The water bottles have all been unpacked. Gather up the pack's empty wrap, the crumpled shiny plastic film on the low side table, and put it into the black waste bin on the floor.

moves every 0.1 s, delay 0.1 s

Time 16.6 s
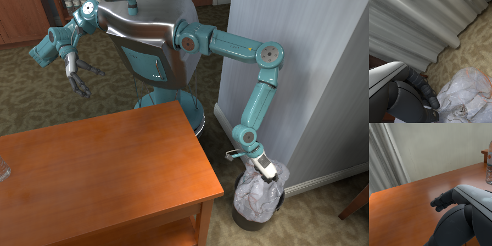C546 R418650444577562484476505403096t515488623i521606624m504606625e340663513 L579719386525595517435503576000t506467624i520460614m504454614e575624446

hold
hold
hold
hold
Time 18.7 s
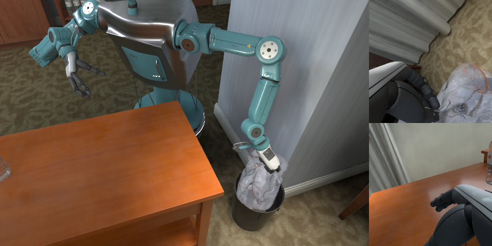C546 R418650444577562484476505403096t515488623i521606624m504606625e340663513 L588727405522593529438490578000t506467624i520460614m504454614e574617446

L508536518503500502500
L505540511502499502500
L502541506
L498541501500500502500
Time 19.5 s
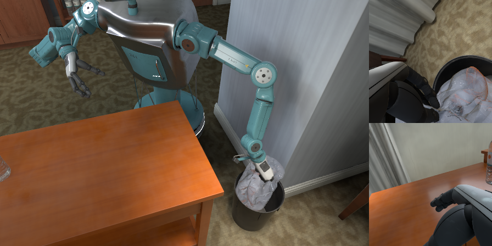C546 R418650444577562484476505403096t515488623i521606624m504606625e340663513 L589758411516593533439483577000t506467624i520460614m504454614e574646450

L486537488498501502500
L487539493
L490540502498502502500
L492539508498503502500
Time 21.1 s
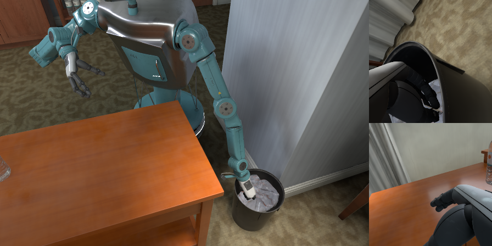C546 R418650444577562484476505403096t515488623i521606624m504606625e340663513 L579798412512595528445483582000t506467624i520460614m504454614e543686453

hold
hold
hold
hold
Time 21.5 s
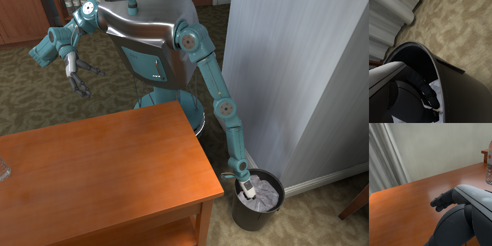C546 R418650444577562484476505403096t515488623i521606624m504606625e340663513 L579798412512595528445483582000t506467624i520460614m504454614e543686453

hold
hold
hold
hold
hold
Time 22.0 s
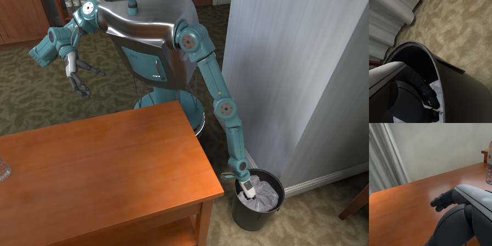C546 R418650444577562484476505403096t515488623i521606624m504606625e340663513 L579798412512595528445483582000t506467624i520460614m504454614e544686453

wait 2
Lt500506499i501487508m500486509
Lt497521499i500481510m500482510
Lt496525499i500480509m500481510
Li499479506m500479507
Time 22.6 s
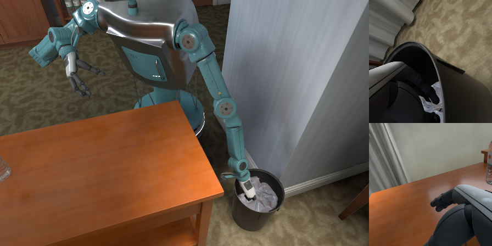C546 R418650444577562484476505403096t515488623i521606624m504606625e340663513 L579798412512595528445483582020t504478624i521445622m504440623e544686453

Li500478504m500478505
Li500478502m500479503
Li500478500m500481500
Li500484499m500483498
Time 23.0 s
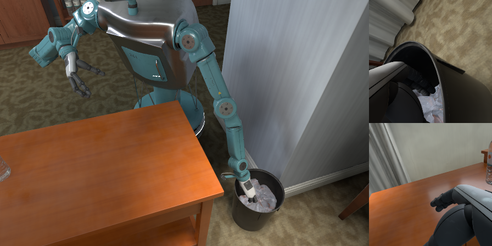C546 R418650444577562484476505403096t515488623i521606624m504606625e340663513 L579798412512595528445483582060t502491623i521418627m504414629e544686453

Li500488499m500484497
Li500492499m500488497
Li500493499
Li501493498
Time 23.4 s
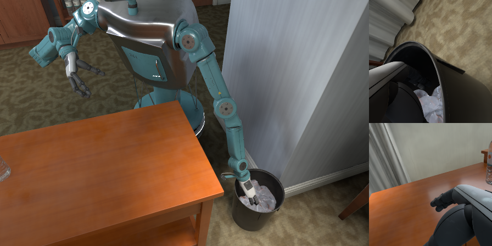C546 R418650444577562484476505403096t515488623i521606624m504606625e340663513 L579798412512595528445483582078t502491623i521401626m504395626e544686453

Li501494498
hold
L500496500i500496499
L501490500
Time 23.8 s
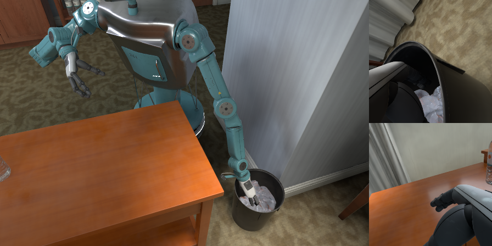C546 R418650444577562484476505403096t515488623i521606624m504606625e340663513 L579798412512595528445483582081t502491623i521397625m504393625e544686453

L503481500
L504474499
L504466498
L504460498500500501500
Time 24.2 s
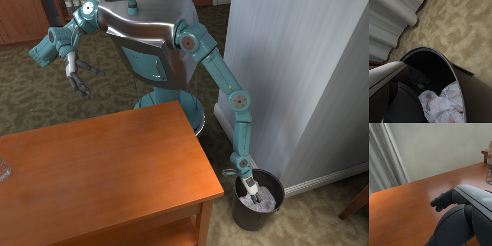C546 R418650444577562484476505403096t515488623i521606624m504606625e340663513 L580789412512595527445484582082t502491623i521394624m504393625e557677454

L503457497
L502457497
L502457496
L502457496
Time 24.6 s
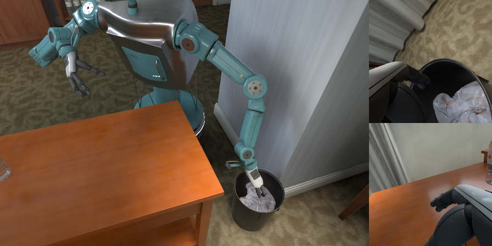C546 R418650444577562484476505403096t515488623i521606624m504606625e340663513 L582771411512596527445484582082t502491623i521394624m504393625e570659453

L502464497
L502473498
L501484498
L500493499
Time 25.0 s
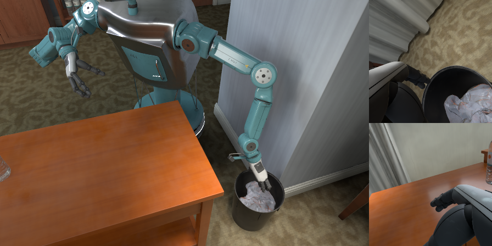C546 R418650444577562484476505403096t515488623i521606624m504606625e340663513 L583757409512596527445483582082t502491623i521394624m504393625e575644450

hold
hold
hold
hold
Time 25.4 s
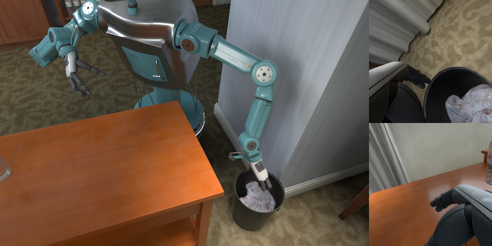C546 R418650444577562484476505403096t515488623i521606624m504606625e340663513 L583756409511596527445483582082t502491623i521394624m504393625e575642450

hold
hold
hold
hold
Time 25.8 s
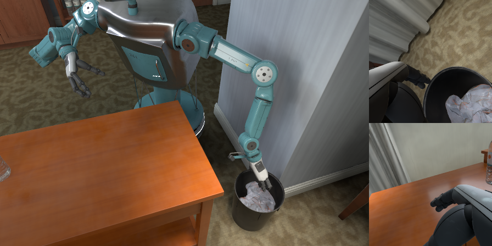C546 R418650444577562484476505403096t515488623i521606624m504606625e340663513 L583756409511596527445483582082t502491623i521394624m504393625e575642450

hold
hold
hold
hold
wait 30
done
